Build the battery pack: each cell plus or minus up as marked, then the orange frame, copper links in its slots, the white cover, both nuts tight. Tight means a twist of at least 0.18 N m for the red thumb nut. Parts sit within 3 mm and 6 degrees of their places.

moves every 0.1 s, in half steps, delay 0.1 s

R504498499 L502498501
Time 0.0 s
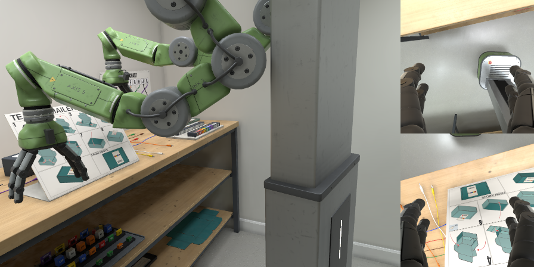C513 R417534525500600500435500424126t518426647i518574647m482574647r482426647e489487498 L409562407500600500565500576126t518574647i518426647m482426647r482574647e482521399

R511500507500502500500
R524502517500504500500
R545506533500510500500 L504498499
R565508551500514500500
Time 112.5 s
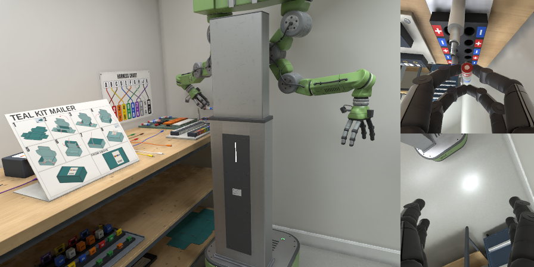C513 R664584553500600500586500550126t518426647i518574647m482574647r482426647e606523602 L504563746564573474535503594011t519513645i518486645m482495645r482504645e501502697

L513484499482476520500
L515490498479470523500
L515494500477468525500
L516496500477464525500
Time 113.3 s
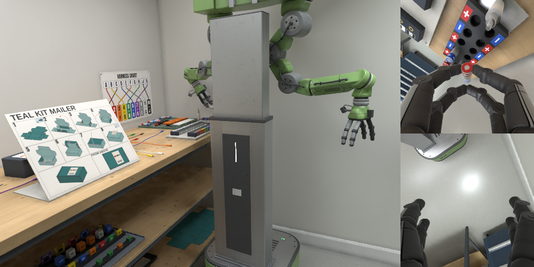C513 R664584553500600500586500550126t518426647i518574647m482574647r482426647e606523602 L509562747548585477482535592011t519513645i518486645m482495645r482504645e508500692

L513502499477452523500
L513502499477448523500
L511502499477446523500e512502493
L509502498476446518500e509504496
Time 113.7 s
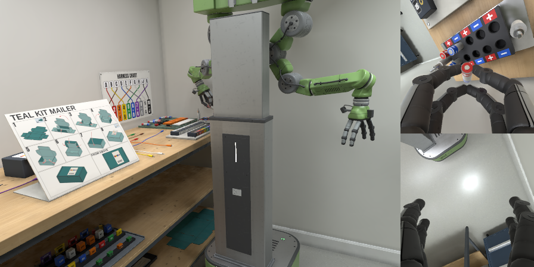C513 R664584553500600500586500550126t518426647i518574647m482574647r482426647e606524602 L511563748540589479439543566011t519513645i518486645m482495645r482504645e513500689

L509504498475446516500e506504502
L506502500473446515500e503500505
L507504498472446513500
L505504495470446511500e498498508
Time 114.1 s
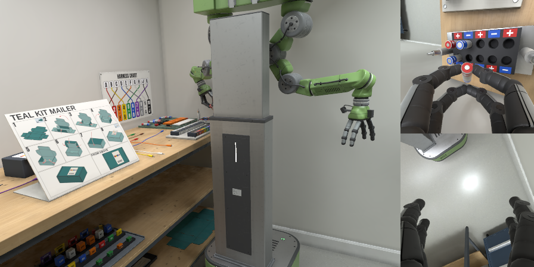C513 R664584553500600500586500550126t518426647i518574647m482574647r482426647e606524602 L513563748538589477416544532011t519513645i518486645m482495645r482504645e513500689

L505504495471446509500e498502508
L506504493469448508500e495502511
Re500498500 L504504493467450508500e494506513
L504504493465452507500e491504516
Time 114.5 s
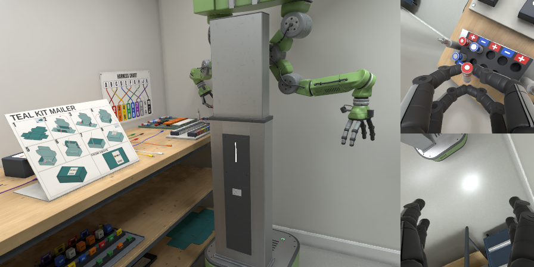C513 R664584553500600500586500550126t518426647i518574647m482574647r482426647e606524602 L514565747543586472410539481011t519513645i518486645m482495645r482504645e512500692

L505504491465456507500e491498516
L505506491465458507500e491496518
Re500498500 L505508491465460505500e489500518
L505508491467462506500e489500518
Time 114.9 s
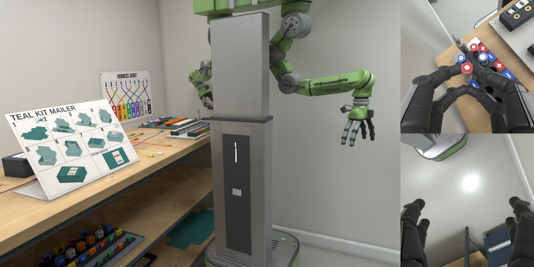C513 R664584553500600500586500550126t518426647i518574647m482574647r482426647e606524602 L516566745549579464420525445011t519513645i518486645m482495645r482504645e510500696

Re500496500 L505510489467466508500e491504516
Re500496500 L505512489469470506500e491508516
L505514491472474505500
L502514494482484504500
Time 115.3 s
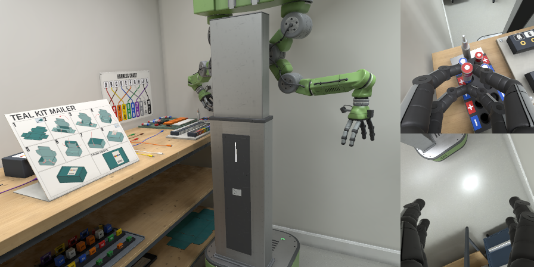C513 R664584553500600500586500550126t518426647i518574647m482574647r482426647e606523602 L517569743554573459433508426011t519513645i518486645m482495645r482504645e509501699

L501512496493494504500
L501508496498498501500
hold
hold
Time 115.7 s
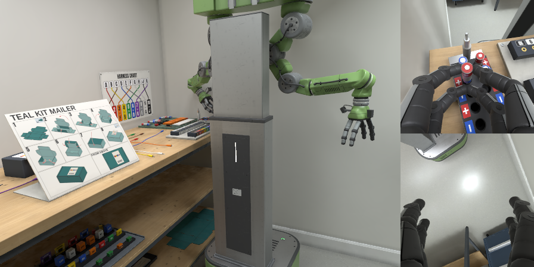C513 R664584553500600500586500550126t518426647i518574647m482574647r482426647e606523602 L517571743555571457437502422011t519513645i518486645m482495645r482504645e508502701

hold
L501500498
L501502498
L501508498
L501512496
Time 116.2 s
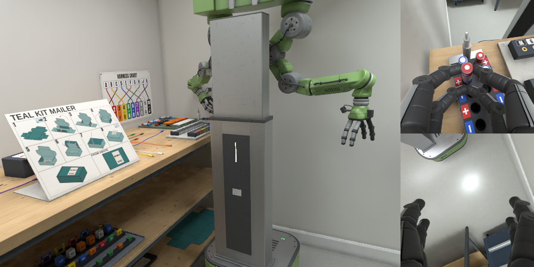C513 R664584553500600500586500550126t518426647i518574647m482574647r482426647e606523602 L517572743555571457437502422011t519513645i518486645m482495645r482504645e508502701

L501514496
L501516498
L501518498500498500500
L501518498
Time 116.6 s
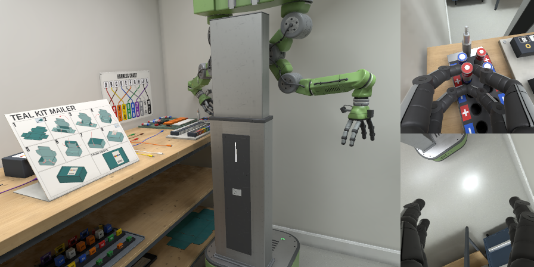C513 R664584553500600500586500550126t518426647i518574647m482574647r482426647e606523602 L517576743556571457437502422011t519513645i518486645m482495645r482504645e508504701

L501514498
L501508498
L501504498
hold
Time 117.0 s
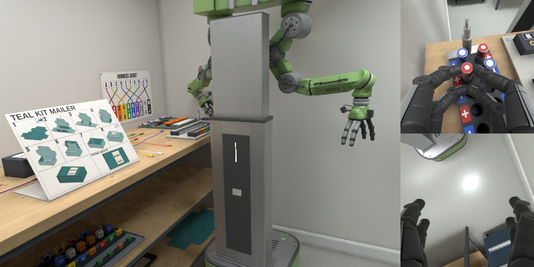C513 R664584553500600500586500550126t518426647i518574647m482574647r482426647e606523602 L517579743556571457438502422011t519513645i518486645m482495645r482504645e507507702

hold
hold
Lt500485494i500523489m500521488r500479488
Lt500501500i500501500m500501500r500499500
Li500499500m500499500r500501500
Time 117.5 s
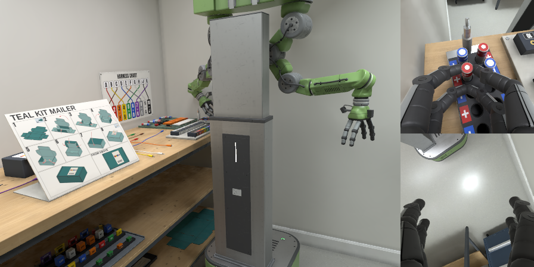C513 R664584553500600500586500550126t518426647i518574647m482574647r482426647e606523602 L517579743556571458438502422013t519514646i518485646m482494645r482505645e508507701

Lt500501500i500499500m500499500r500501500
Lt500501499i500498499m500499499r500501499
Lt500502499m500498499r500502499
Lt500503500i500497500m500497500r500503500
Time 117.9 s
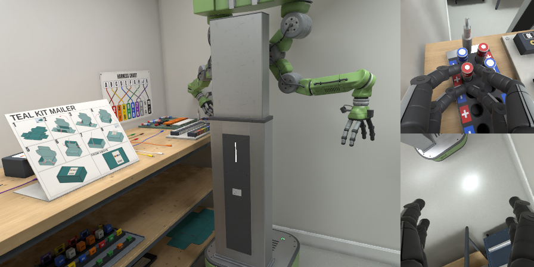C513 R664584553500600500586500550126t518426647i518574647m482574647r482426647e606523602 L517579743556571458438502422018t519516645i518483645m482492645r482507645e508507701

Lm500498500r500502500
Lm500492501r500508501
Li500500501m500491501r500509501
L499492498t500500501m500492501r500509501
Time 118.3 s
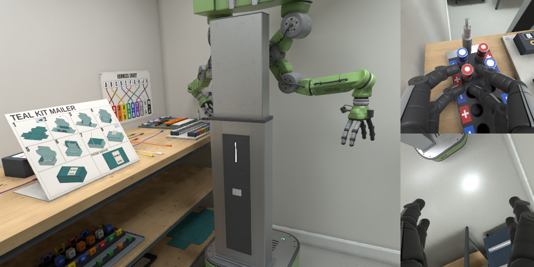C513 R664584553500600500586500550126t518426647i518574647m482574647r482426647e606523602 L517579743556571458438502422022t519519646i518481646m482487645r482512645e508507701

Re500498500 L499482498e501500496
L493468502501500502500t500501501e500492494
Re500506500 L480448511506498508500
L463438521513496514500t499500500
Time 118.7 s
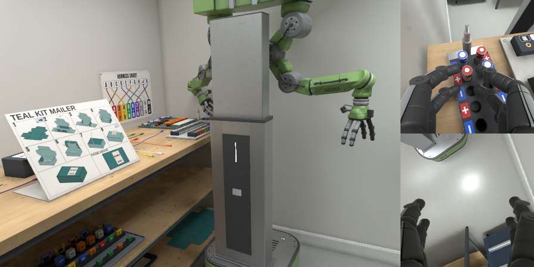C513 R664584553500600500586500550126t518426647i518574647m482574647r482426647e606523602 L515572744554574460438502421022t519519647i518481647m482481646r482519646e508504700

L448438530520494520500
L438442537522492525500
L435454540524492527500
L433466542524494527500t501500500e493494496
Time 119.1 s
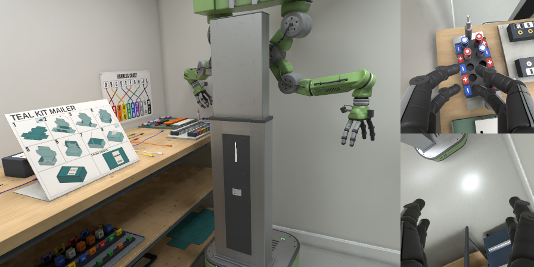C513 R664584553500600500586500550126t518426647i518574647m482574647r482426647e606524602 L502560753542588475442504418022t518519647i518481647m482481646r482519646e506501698

L433476542524494527500e492490498
L434484544523492529500
L435490542523492529500
L435492542523492529500
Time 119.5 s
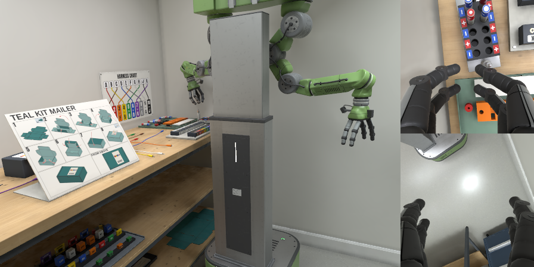C513 R664584553500600500586500550126t518426647i518574647m482574647r482426647e606524602 L489557762526596490445506417022t519519647i518481647m482481646r482519646e505500698

L433494542523492531500
L435498540523492531500
L435500540523492531500
L435500542523492531500
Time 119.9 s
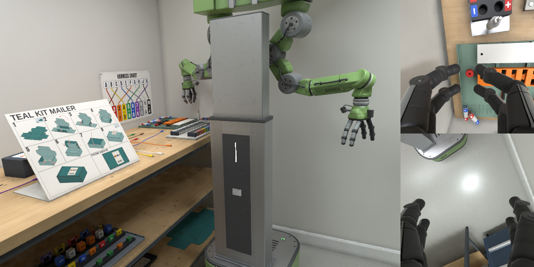C513 R664584553500600500586500550126t518426647i518574647m482574647r482426647e606524602 L473557772504600507449508415022t519519647i518481647m482481646r482519646e504505698

L437500543523492531500
L437502541523492531500
L437506543522492533500
L437512543522492533500
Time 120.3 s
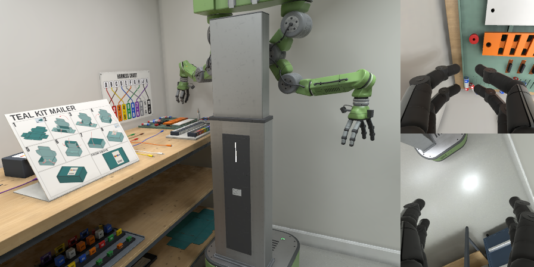C513 R664584553500600500586500550126t518426647i518574647m482574647r482426647e606524602 L458557782481596522452511413022t519519647i518481647m482481646r482519646e503510699

L437518543522492533500
L437530543522492533500
L437542543520492532500
L441552540518494532500
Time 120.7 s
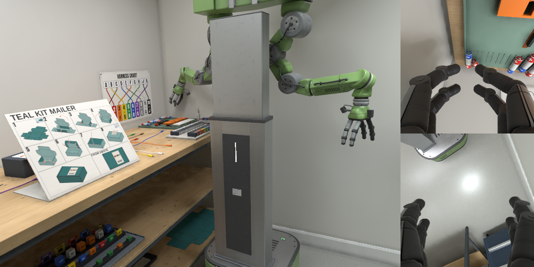C513 R664584553500600500586500550126t518426647i518574647m482574647r482426647e606524602 L441563793456583535455513412022t519519647i518481647m482481646r482519646e502514702

L449556534517494528500
L467550522513496520500
L485536510508498510500
L498520501
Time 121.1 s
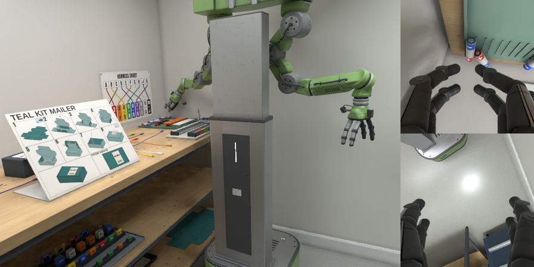C513 R664584553500600500586500550126t518426647i518574647m482574647r482426647e606524602 L432573799443572540456514411022t519519647i518481647m482481646r482519646e501514705

L501508498501500502500
hold
hold
hold
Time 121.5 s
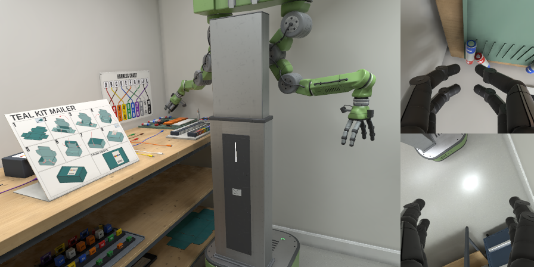C513 R664584553500600500586500550126t518426647i518574647m482574647r482426647e606524602 L432574799442571540455514412022t519519647i518481647m482481646r482519646e501514706

L497500497499500502500t500495500i500505500m500504500r500496500
L491500495501502504500
L483500495500504508500t500495500i500505500r500496500
L477502494499504510500t500495500i500505500m500504500r500496500
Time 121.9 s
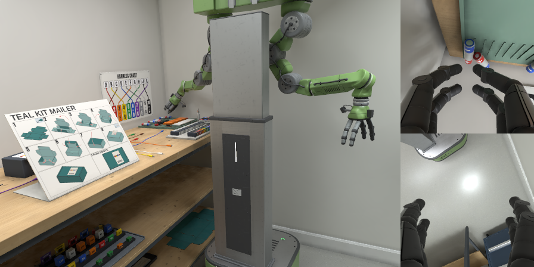C513 R664584553500600500586500550126t518426647i518574647m482574647r482426647e606524602 L431575799441570541454513412014t519515647i518485647m482484646r482516646e500515706

L474502495501506513500t500495500i500505500m500504500r500496500
L475504493501506513500t500495500i500505500m500504500r500496500
L475506493501504513500t500495500i500505500m500504500r500496500
L479506494499504510500t500495500i500505500m500504500r500496500
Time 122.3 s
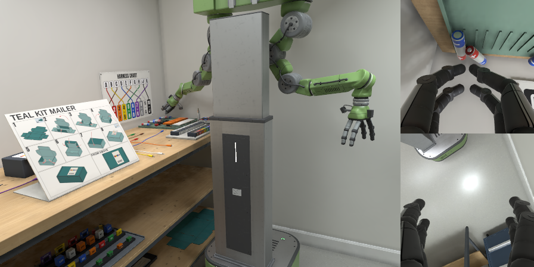C513 R664584553500600500586500550126t518426647i518574647m482574647r482426647e606524602 L425576798437565543450508414003t519509647i518490647m482488646r482512646e499515705

L486508496500504506500t500496500i500505500m500504500r500496500
L490510497501502504500m500504500r500496500
L495510497m500504500r500495500
L497510497t500497499i500505498m500502499r500498499
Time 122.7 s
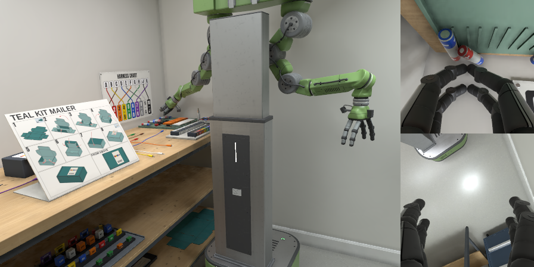C513 R664584553500600500586500550126t518426647i518574647m482574647r482426647e606524602 L421579798435562544448505415000t519506647i518493648m482493647r482507647e497514707

L499508498t500494498i500508497m500504498r500495498
L501508498m500505498
L501504498i500508497m500504498
Lt500495498
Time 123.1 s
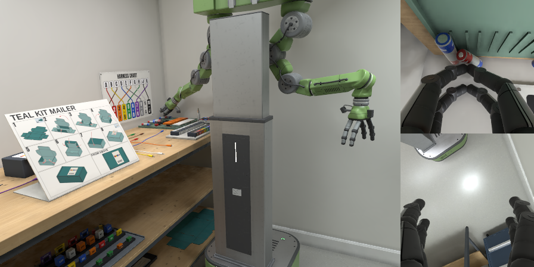C513 R664584553500600500586500550126t518426647i518574647m482574647r482426647e606524602 L421580799434561544448506415000t518505647i518493648m482494646r482506646e496513708

L503504495t500490496i500515493m500511495r500489495
L507504498t500487493i500521489m500517491r500483491
L511504499t500494497i500511495m500507497r500493497
L511506499t501484491i500524486m500520489r500480489
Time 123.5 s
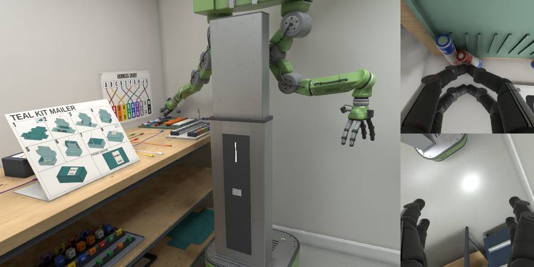C513 R664584553500600500586500550126t518426647i518574647m482574647r482426647e606524602 L422580798434561544448506415000t518505647i518494647m482494645r482505646e496513708

L511506499t501473482i500538472m500534476r500466476
L513506499t501468478i500543465m500540469r500461469
L513506499m500539470
L510506501t501470479
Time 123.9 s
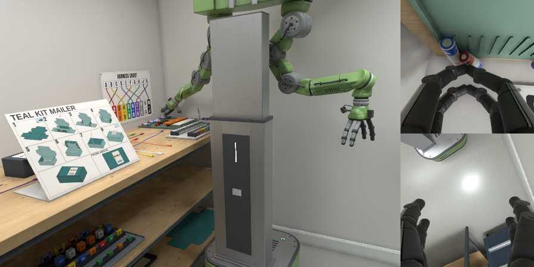C513 R664584552500600500586500550126t518426647i518574647m482574647r482426647e606524602 L423580799434561544448505415000t517504646i518495647m482496645r482505645e497513708

hold
hold
Li500543466
hold
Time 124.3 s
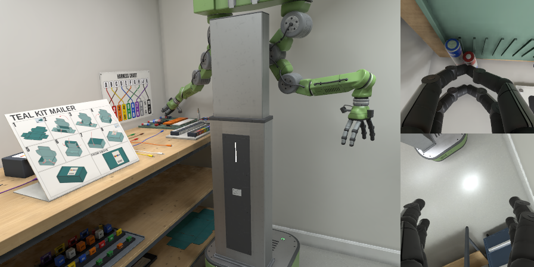C513 R664584553500600500586500550126t518426647i518574647m482574647r482426647e606524602 L424580799434561544448506415000t517503646i518495647m482496645r482505645e498513708

hold
L504502493
hold
L506502493t501473482i500540470m500535474r500465474
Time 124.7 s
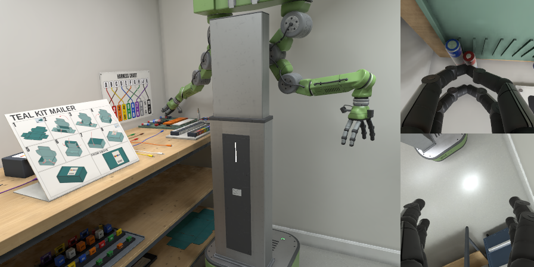C513 R664584553500600500586500550126t518426647i518574647m482574647r482426647e606524602 L424580799434561544448506415000t517503646i518495647m482496645r482505645e498514707

L506500493t501480487i500532479m500527482r500472482
L506500493t501486491i500523486m500518489r500481488
Lt501490494i500518490m500513493r500486492
L503494497t501492497i500513494m500508496r500491496
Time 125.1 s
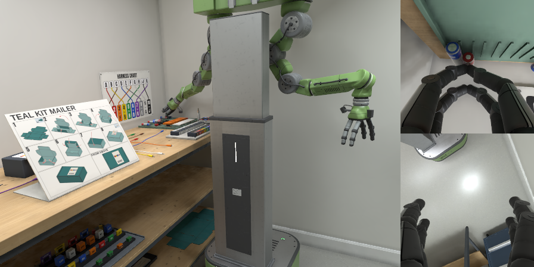C513 R664584553500600500586500550126t518426647i518574647m482574647r482426647e606524602 L425581799435562544448506415000t518505646i518495647m482495645r482505645e499515706

L503490497t500494498i500510496m500505498r500494498
L505484497501498498500t500498499i500504498m500501499r500499499
L507480498499498496500t500507499i500494499m500493500r500507500
L513480499501496490500t500513500i500488500m500488501r500512501
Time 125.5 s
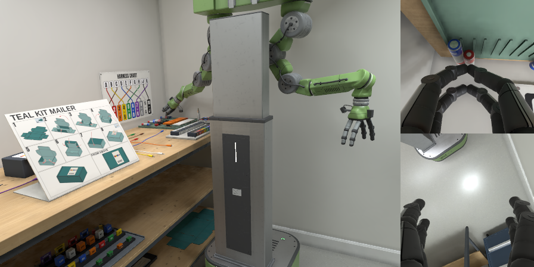C513 R664584553500600500586500550126t518426647i518574647m482574647r482426647e606524602 L426578798435563543449506414000t518507646i518493647m482493645r482507645e500516705

L518482501502494486500i500488500
L522482502502494486500m500492501r500508501
L524484502500494485500
L518488501499496487500
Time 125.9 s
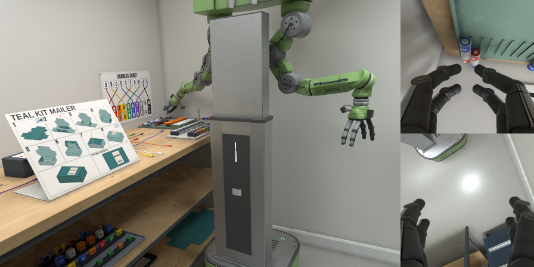C513 R664584553500600500586500550126t518426647i518574647m482574647r482426647e606524602 L431575799440569541454512412020t518519647i518482647m482482646r482518647e501515705

L512490501500498492500
hold
L501496498501500498500
hold
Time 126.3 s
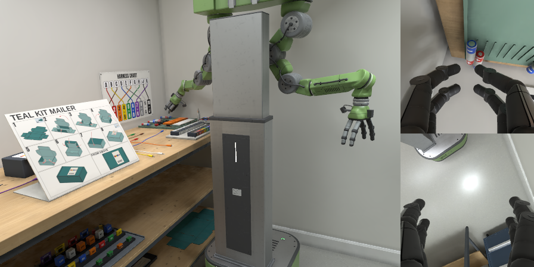C513 R664584553500600500586500550126t518426647i518574647m482574647r482426647e606524602 L432575799443571540455514412021t518519647i518481647m482481646r482519647e500514706

hold
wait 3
L501496496
hold
L501496496
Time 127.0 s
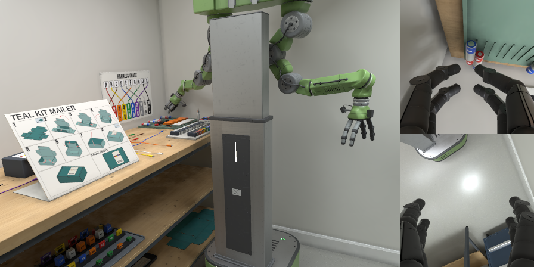C513 R664584553500600500586500550126t518426647i518574647m482574647r482426647e606524602 L432574799443572540455514412021t518519647i518481647m482481646r482519647e500514706

hold
hold
L502508499
L502518499
L501526498
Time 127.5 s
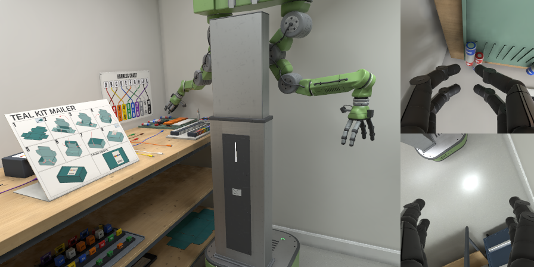C513 R664584553500600500586500550126t518426647i518574647m482574647r482426647e606524602 L432576799443572540455514412021t518519647i518481647m482481646r482519647e500514706

L501532498502498501500
L501532496
L503524497
L501514498
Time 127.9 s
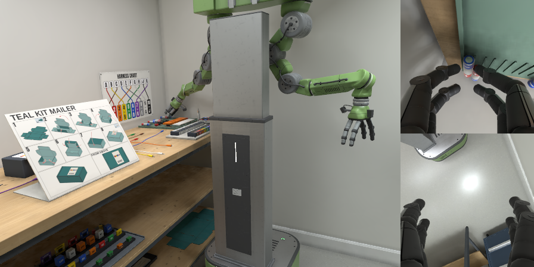C513 R664584553500600500586500550126t518426647i518574647m482574647r482426647e606524602 L432583799442571540456514411021t518519647i518481647m482481646r482519647e500513708

L501508498
hold
L501500496
Lt500497500i500503500m500502500r500497500
Lt501495500i500505500m500504500r500495500
